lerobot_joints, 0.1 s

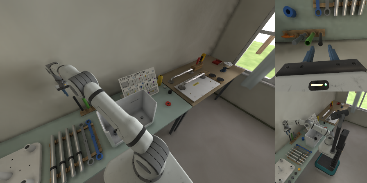R joints -21 59 46 0 75 17, 739 262 278, 0 0 -100, -6 100 0, 42. Torso joints 534. Base. Head -32 45. Camera -7 107 848, 60 -37 -71, -53 -85 0
{"j1.pos": -21.1, "j2.pos": 58.7, "j3.pos": 46.3, "j4.pos": 0.2, "j5.pos": 75.2, "j6.pos": 17.5, "grip.pos": 38, "t1.pos": 534.2, "forward.pos": 0.0, "left.pos": 0.0, "turn_left.pos": 0.0, "pan.pos": -31.8, "tilt.pos": 44.9}

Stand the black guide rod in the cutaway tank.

{"j1.pos": -21.0, "j2.pos": 58.8, "j3.pos": 46.7, "j4.pos": 0.2, "j5.pos": 74.7, "j6.pos": 17.5, "grip.pos": 38, "t1.pos": 534.2, "forward.pos": 0.0, "left.pos": 0.0, "turn_left.pos": 0.0, "pan.pos": -31.7, "tilt.pos": 44.9}
